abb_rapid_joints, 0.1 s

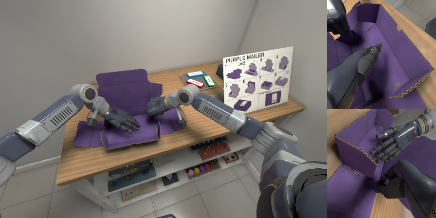R joints 42 62 -80 85 77 -50 -61, 575 -80 46, 48 2 -88, 7 100 6, 0, tips 14 43 124, 17 54 126, 6 45 63, -10 43 56, -22 42 51. L joints 29 73 -82 68 88 -76 -53, 536 111 19, 1 26 -97, -3 97 26, 28, tips 55 -104 74, 26 -142 99, 4 -152 103, -18 -145 98, -40 -122 86. Torso joints 529. Base. Head -13 46. Camera 107 -19 572, 68 -15 -72, -22 -98 0
T_ROB_R: MoveAbsJ [41.6,62.0,-80.3,85.0,76.6,-50.1,-60.7], vmax, fine, tool0;
T_ROB_R: g_MoveTo 0.0;
T_ROB_R: Set_thumb [13.7,42.9,123.9];
T_ROB_R: Set_index [17.1,54.3,125.9];
T_ROB_R: Set_middle [6.1,44.8,62.7];
T_ROB_R: Set_ring [-10.0,43.1,55.8];
T_ROB_R: Set_little [-21.9,41.7,51.0];
T_ROB_L: MoveAbsJ [28.9,72.7,-81.9,67.8,87.8,-76.4,-52.8], vmax, fine, tool0;
T_ROB_L: g_MoveTo 28.4;
T_ROB_L: Set_thumb [55.3,-103.8,74.2];
T_ROB_L: Set_index [26.3,-142.1,99.0];
T_ROB_L: Set_middle [4.2,-152.4,103.1];
T_ROB_L: Set_ring [-17.6,-145.2,97.7];
T_ROB_L: Set_little [-40.4,-122.4,85.6];
Set_torso [529.1];
Set_base [0.0,0.0,0.0];
Set_head [-12.8,46.1];

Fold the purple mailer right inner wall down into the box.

T_ROB_R: MoveAbsJ [41.1,61.8,-80.9,84.4,76.0,-50.3,-60.4], vmax, fine, tool0;
T_ROB_R: Set_thumb [19.1,64.8,114.5];
T_ROB_R: Set_index [20.3,30.3,114.7];
T_ROB_R: Set_middle [6.1,44.2,62.9];
T_ROB_R: Set_ring [-10.3,42.6,55.8];
T_ROB_R: Set_little [-21.5,41.8,51.2];
T_ROB_L: MoveAbsJ [30.0,73.6,-81.1,70.3,86.9,-77.5,-50.6], vmax, fine, tool0;
T_ROB_L: g_MoveTo 17.1;
T_ROB_L: Set_thumb [56.0,-104.1,74.5];
T_ROB_L: Set_index [26.5,-143.9,95.9];
T_ROB_L: Set_middle [2.5,-129.5,121.7];
T_ROB_L: Set_ring [-17.6,-145.3,97.8];
T_ROB_L: Set_little [-40.4,-122.5,85.4];
Set_torso [527.9];
Set_base [0.1,0.0,0.0];
